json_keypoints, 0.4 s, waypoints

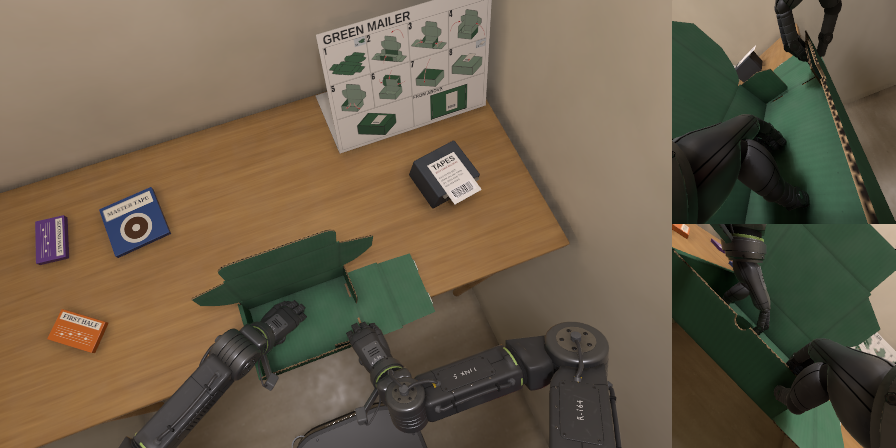R 403 -89 854, 23 5 -97, 96 13 24, 2, tips 11 34 102, 17 50 104, 3 47 103, -11 49 102, -23 50 92. L 486 37 814, 0 0 -100, -43 90 -1, 62, tips 11 0 105, 16 -74 105, 3 -75 105, -11 -79 102, -23 -80 90. Base. Camera 354 -27 1788, 32 -11 -94, -35 -94 0
{"right": {"points": [375.4, -94.1, 970.9, 392.6, -90.2, 851.7, 414.0, -87.2, 857.0], "thumb": [10.8, 33.7, 101.7], "index": [16.6, 49.7, 103.7], "middle": [3.2, 47.4, 102.9], "ring": [-10.6, 48.7, 102.4], "little": [-22.7, 50.4, 91.9]}, "left": {"points": [485.0, 37.9, 934.3, 467.9, 74.5, 814.0, 503.2, 0.1, 814.5], "thumb": [11.3, 0.5, 104.5], "index": [15.8, -73.6, 105.2], "middle": [2.9, -75.2, 104.6], "ring": [-10.8, -78.8, 102.2], "little": [-23.3, -79.8, 89.7]}, "base": [0.0, 0.0, 0.000]}

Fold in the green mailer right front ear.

{"right": {"points": [375.4, -87.5, 972.9, 391.9, -85.0, 853.6, 411.2, -82.2, 858.1], "thumb": [15.9, 38.2, 101.4], "index": [17.6, 47.6, 103.5], "middle": [3.2, 49.2, 103.9], "ring": [-10.6, 48.9, 102.4], "little": [-22.7, 50.3, 91.9]}, "left": {"points": [484.2, 36.2, 924.4, 464.9, 76.4, 805.1, 500.9, -1.0, 803.7], "thumb": [12.4, -0.4, 104.7], "index": [17.6, -77.7, 105.4], "middle": [3.3, -78.6, 105.5], "ring": [-10.8, -78.1, 102.6], "little": [-23.7, -80.2, 90.0]}, "base": [0.1, 0.1, 0.000]}
